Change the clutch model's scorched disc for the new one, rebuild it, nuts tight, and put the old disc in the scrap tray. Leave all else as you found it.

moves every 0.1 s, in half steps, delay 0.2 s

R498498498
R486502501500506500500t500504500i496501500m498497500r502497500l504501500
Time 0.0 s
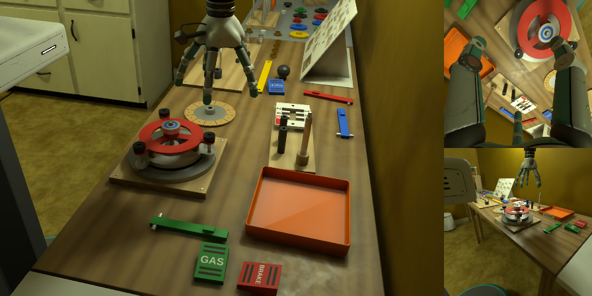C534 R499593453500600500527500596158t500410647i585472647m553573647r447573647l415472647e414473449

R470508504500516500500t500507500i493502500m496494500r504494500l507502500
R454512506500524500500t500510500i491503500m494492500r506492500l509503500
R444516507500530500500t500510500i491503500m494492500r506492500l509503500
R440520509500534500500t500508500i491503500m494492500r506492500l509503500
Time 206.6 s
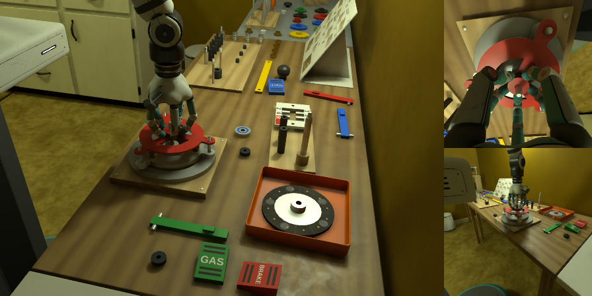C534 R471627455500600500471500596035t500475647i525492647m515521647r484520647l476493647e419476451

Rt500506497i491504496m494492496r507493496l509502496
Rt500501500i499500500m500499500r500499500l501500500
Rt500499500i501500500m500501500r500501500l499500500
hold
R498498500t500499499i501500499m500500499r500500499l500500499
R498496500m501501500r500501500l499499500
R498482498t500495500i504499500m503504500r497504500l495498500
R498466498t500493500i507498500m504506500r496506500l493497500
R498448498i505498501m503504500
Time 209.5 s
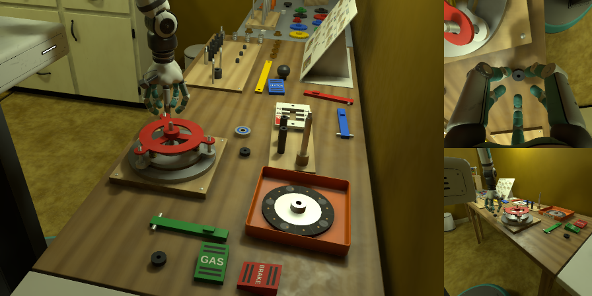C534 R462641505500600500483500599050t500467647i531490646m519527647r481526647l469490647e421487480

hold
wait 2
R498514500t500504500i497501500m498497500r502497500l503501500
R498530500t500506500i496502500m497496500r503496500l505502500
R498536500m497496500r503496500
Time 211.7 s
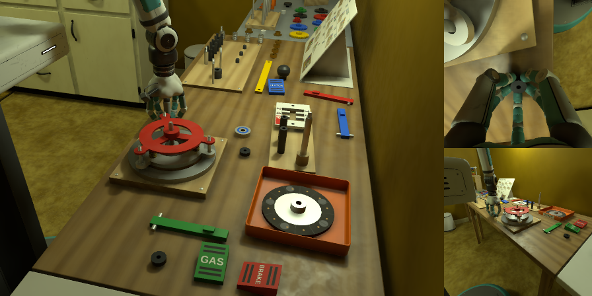C534 R462648505500600500483500599024t500481646i519493646m512517646r488516646l482495645e425493483

R496438498
R498422498500498500500l511503494
R500412492500492500500
R499412482500486500500
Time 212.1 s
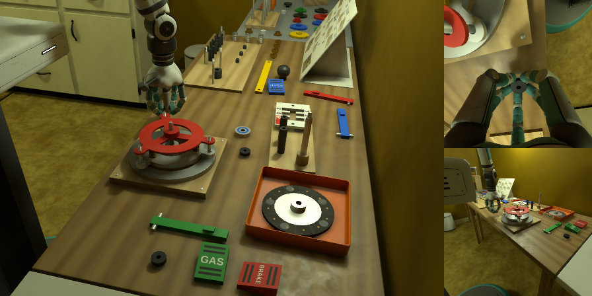C534 R461636505500600500482500598024t500481646i519493646m512517646r488516646l482495645e419484479

R502424456500480500500
R504440430500474500500
R505460414500474502500
R505478410498478500500
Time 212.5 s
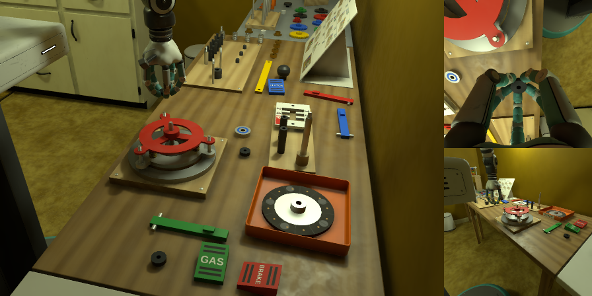C534 R462620496501600501468500595024t500481646i519493646m512517646r488516646l482495645e409473469

R506490426498482500500m492488492l510502495
R503496448498488500500
R501500474
R498500492
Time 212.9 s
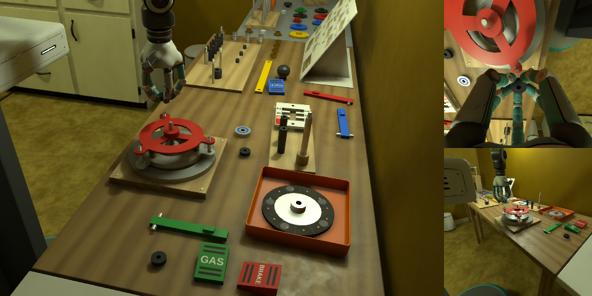C534 R464617480500600500455500589024t500481646i519493646m512516646r488516646l482495645e408471461

R496498498500500500500
hold
hold
R500514498
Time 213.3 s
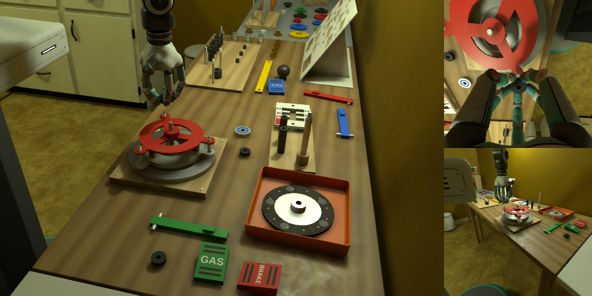C534 R464617479500600500454500589024t500481646i519493646m512516646r488516646l482495645e408471461

R500530500
R500532500
R500526498i487506493r510488492l510501495
R498520498
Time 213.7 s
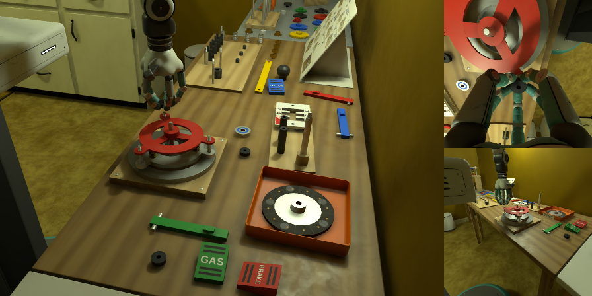C534 R464622479500600500455500589024t500481646i519493646m512516646r488516646l482495645e412473462

R498516498
R498508498
hold
hold
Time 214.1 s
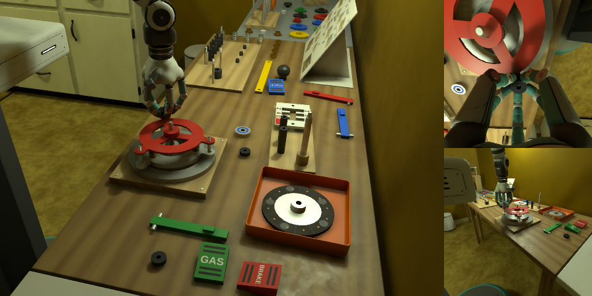C534 R464626479500600500455500589024t500481646i519494646m512517646r488516646l483495645e415475463

R498500498500516500500
R498500498500538500500
R498502498500566500500
R498502498500590500500
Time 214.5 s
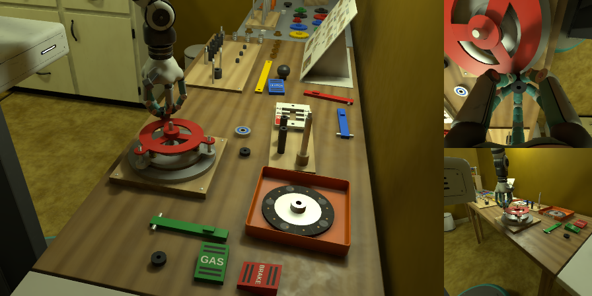C534 R464626479500600500473500596024t500481646i519493646m513516646r488516646l483495645e415475463

R498500500500602500500i487507493m490489493r510488492l509501496
R500500500500604500500
R500502500500604498500
R500502500500604498500
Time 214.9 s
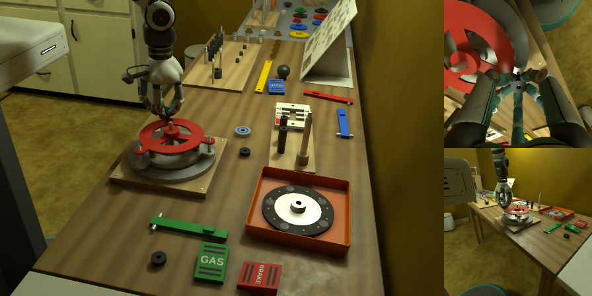C534 R464626479500600500538500592024t500481646i519493646m512516646r488516646l482495645e415475463

R500500500502604500500
R500502500502604500500
R502502500500604500500
R502500500500604498500
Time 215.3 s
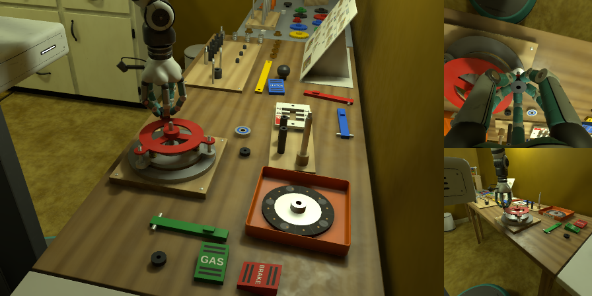C534 R464626479500600500596500529024t500481647i519493646m512516646r488516646l482494645e415475463

R502500500500604498500
R502502500502604498500
R502502500502604500500
R502500500500604500500
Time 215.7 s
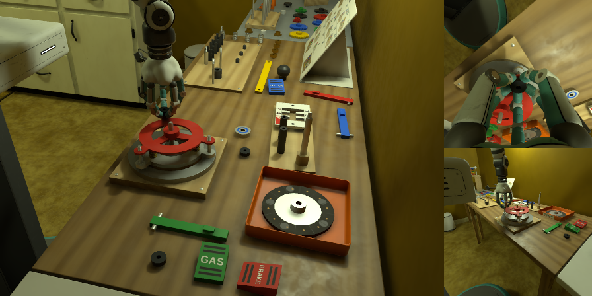C534 R464626479500600500588500453024t500481647i519493646m511516646r488516646l482494646e415475463

R502500498500604498500t500511494i488508492m492490493
R502502498500602498500
R502502498500604498500
R502500498500604500500
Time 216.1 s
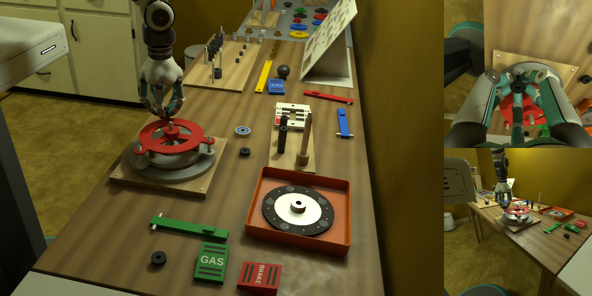C534 R464626479500600500530500405024t500481646i519494645m511516646r487516646l482494646e415475463

R502500498502604500500
R502500498500604498500
R502500498500604498500
R502500498500604498500
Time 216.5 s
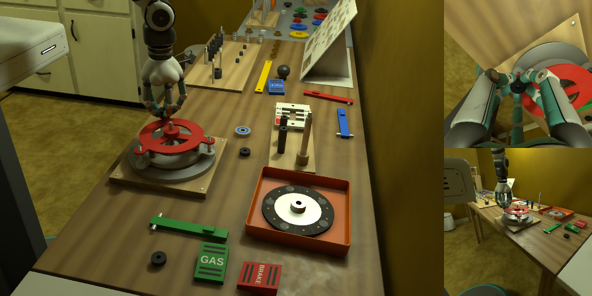C534 R464626479500600500462500407024t500481646i519494645m511517646r487516646l482494646e415475463

R502500496500598500500
R500500498500564500500i489506493m493488493r512489491l510502495
hold
R500500496500506498500
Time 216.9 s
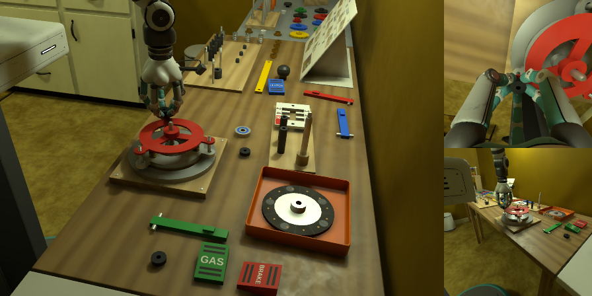C534 R464626479500600500414500450024t500481646i519494645m511517646r487516646l482494646e415475463

hold
hold
R500500496500498500500t500508496i491505495m494491495r510491494l508501496
R498500496500496500500t500503498i496502498m498496498r504496498l503500499
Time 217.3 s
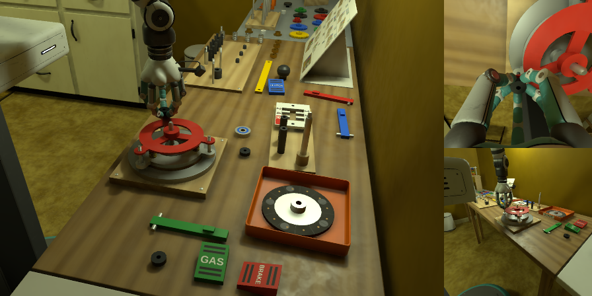C534 R464626479500600500412500452024t500481646i519494645m511517646r488516646l482495645e415475463

R498500496500494500500t500499500i501500500m501500500r500501500l499500500
R498500498500486500500
R498500498498452500500m501501500r500501500
R498500498498416500500t500499500i501500500l499500500
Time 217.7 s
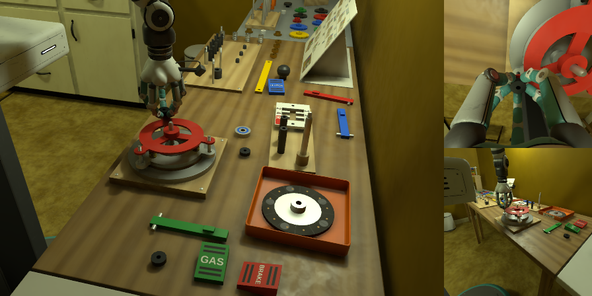C534 R464626479500600501415500447027t500479646i520494646m512518646r486518647l480494646e415475463

R498500498500400500500t500498500i503499500m502502500r499502500l498500500
R498498498500396500500t500497499m502502499r498502499l497500499
R498498498500396500500t500498500i501499500r499501500l498500499
R498498498500396500500t500498500m500501500
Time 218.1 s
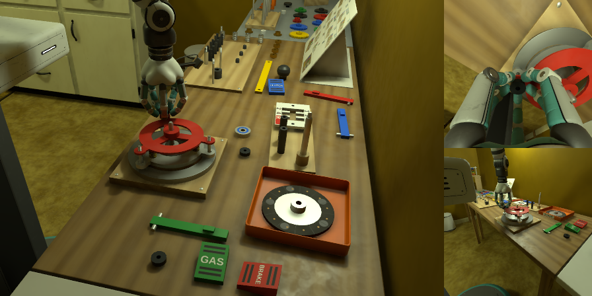C534 R464626479500600500470500404031t500477646i522493645m514519646r486519646l478493646e415475463

R498498498502396500500i501500501m500500501r500501501l499499501
R498496498502396500500t500498500i502500501m501500501r500501500l499499501
R498496498500398500500m501500501l499499501
R498498498500396500500
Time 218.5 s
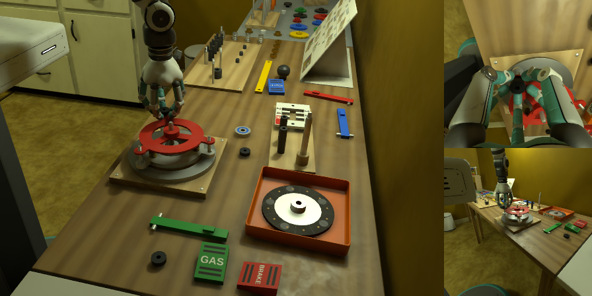C534 R464626479500600500556500417035t500475646i524493646m515520646r485520647l476492646e415475463

R498498500500396500500i501499500
R498498498500396500500
R498498498500396500500
R498498498500396500500
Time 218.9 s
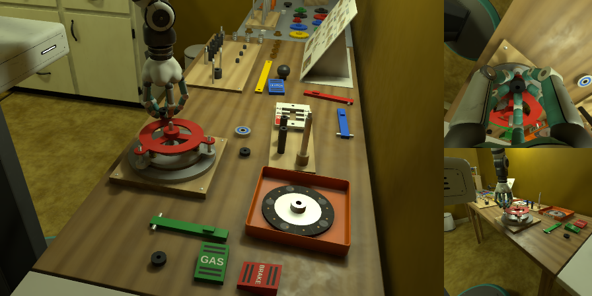C534 R464626479500600500596500472035t500474646i524492646m515521647r485521646l476492646e415475463

R498498500500396500500
R498498500500398500500
R496498498500398500500
R496498498500396500500
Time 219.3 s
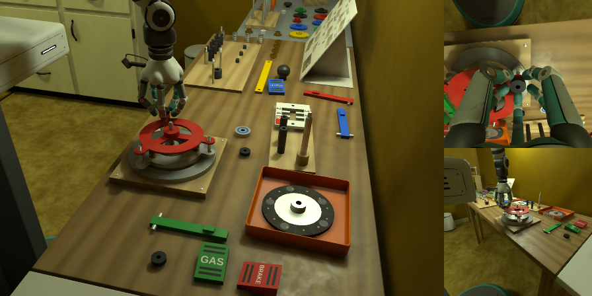C534 R464626479500600500587500549035t500474646i525492646m515521647r485521646l476492646e415475463

R498498498500396500500
R498498498500396500500
R498498498500396500500
R498496500500396500500
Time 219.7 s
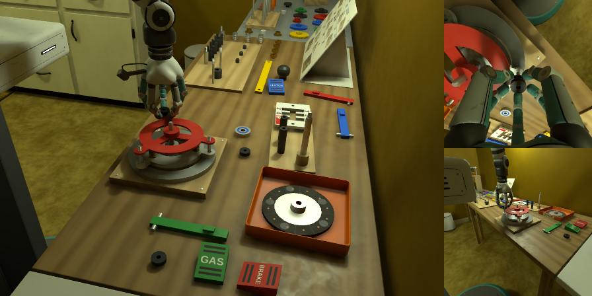C534 R464626479500600500526500597035t500474646i525492646m515521647r485521646l476492646e415475463

R498496500500396500500
R498498498502396500500
R498498498502396500500
R498498498500398498500
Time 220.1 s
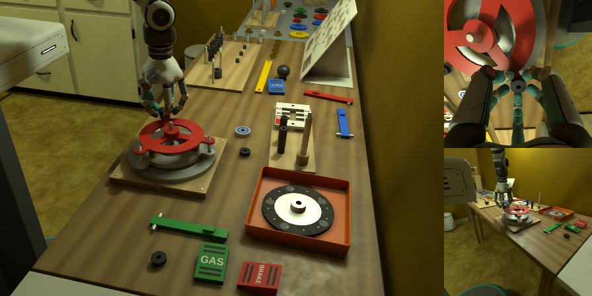C534 R464626479500600500449500586035t500474646i525492646m515521647r485521646l476492646e415475463

R498498498500396498500
R498498498500396500500
R498498498500398500500
R498498500500424500500
